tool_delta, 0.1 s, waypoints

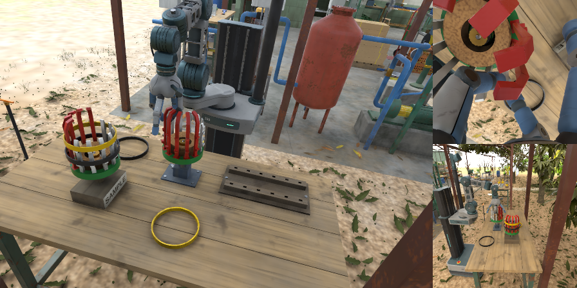R -129 463 824, 0 100 0, -98 0 20, 2, tips 0 -12 157, 98 0 155, 0 10 157, -97 0 156. Base. Camera 714, 6 56 83, 99 -10 0

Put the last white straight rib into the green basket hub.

R500500499500500498505t500497500i500500500m500504500r500500500 B500500500
